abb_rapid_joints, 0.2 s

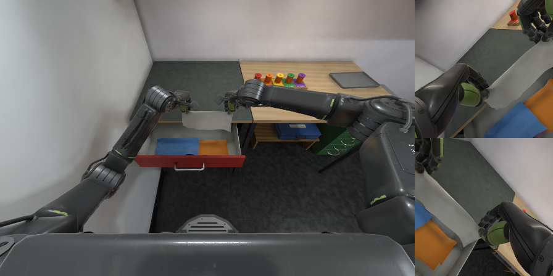R joints 82 35 -94 96 -132 58 -120, 579 -98 947, 7 1 -100, 97 24 7, 0, tips 15 42 122, 21 55 125, 4 56 125, -12 51 122, -28 54 109. L joints 39 18 -34 101 19 -78 24, 576 92 955, 18 -5 -98, -95 25 -19, 0, tips 15 -43 122, 21 -57 125, 4 -57 125, -12 -53 122, -27 -55 109. Torso joints 457. Base. Head 0 54. Camera 97 -1 1416, 58 0 -81, 0 -100 0
T_ROB_R: MoveAbsJ [82.1,35.0,-93.7,95.6,-132.4,57.6,-119.8], vmax, fine, tool0;
T_ROB_R: g_MoveTo 0.0;
T_ROB_R: Set_thumb [14.7,41.8,122.4];
T_ROB_R: Set_index [21.1,55.0,125.0];
T_ROB_R: Set_middle [4.3,56.0,124.7];
T_ROB_R: Set_ring [-12.4,51.1,121.6];
T_ROB_R: Set_little [-27.9,53.6,109.0];
T_ROB_L: MoveAbsJ [38.6,18.2,-33.5,101.3,19.3,-77.6,24.3], vmax, fine, tool0;
T_ROB_L: g_MoveTo 0.0;
T_ROB_L: Set_thumb [15.3,-42.8,122.5];
T_ROB_L: Set_index [20.5,-57.3,124.6];
T_ROB_L: Set_middle [4.2,-56.6,124.8];
T_ROB_L: Set_ring [-12.4,-53.0,121.8];
T_ROB_L: Set_little [-27.0,-55.1,109.0];
Set_torso [457.2];
Set_base [0.0,0.0,0.0];
Set_head [0.0,54.4];

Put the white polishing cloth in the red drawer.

T_ROB_R: MoveAbsJ [80.5,36.0,-94.6,99.2,-134.3,59.1,-117.1], vmax, fine, tool0;
T_ROB_R: Set_thumb [16.4,50.5,119.1];
T_ROB_R: Set_index [20.5,49.1,122.5];
T_ROB_R: Set_middle [4.7,53.3,123.9];
T_ROB_R: Set_little [-27.9,54.4,109.0];
T_ROB_L: MoveAbsJ [34.4,19.6,-33.9,105.6,17.7,-77.5,25.7], vmax, fine, tool0;
T_ROB_L: Set_thumb [16.6,-50.7,119.5];
T_ROB_L: Set_index [20.9,-52.3,123.1];
T_ROB_L: Set_middle [4.4,-53.6,123.6];
T_ROB_L: Set_ring [-12.4,-53.6,121.8];
T_ROB_L: Set_little [-27.1,-55.9,109.0];
Set_base [0.2,-0.1,0.0];
